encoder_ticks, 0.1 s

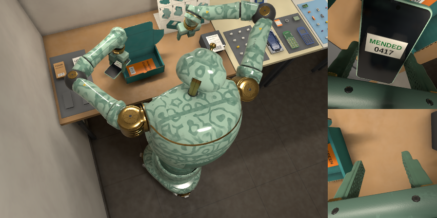R joints 132 35 -120 109 -102 78 -137, 512 -158 1002, 21 2 -98, 5 -100 -1, 60. L joints 94 39 -88 97 132 -128 50, 492 227 914, -14 19 -97, -80 -60 0, 71. Torso joints 276. Base. Camera -213 252 2046, 32 -15 -93, -32 -95 4
3546,2444,678,3290,886,2941,491,60,3116,2491,1045,3148,3547,590,2622,71,276,0,0,2048

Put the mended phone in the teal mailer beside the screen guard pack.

3546,2445,678,3290,886,2941,491,60,3112,2423,1048,3133,3535,578,2572,63,276,0,0,2048
